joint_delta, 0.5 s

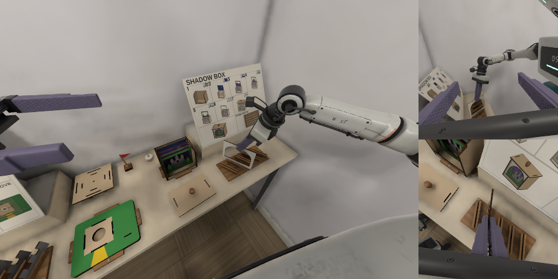R joints 61 67 -62 115 -101 73 3, 477 -261 139, 29 25 -92, 66 -75 0, 3. L joints 33 36 4 115 -57 83 -33, 376 117 427, -2 -100 -7, -100 2 2, 128. Torso joints 385. Base. Camera 148 -25 557, 68 -21 -70, -30 -95 0

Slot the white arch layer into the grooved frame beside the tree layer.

R631374511414597624386497 L501500500500500500501500
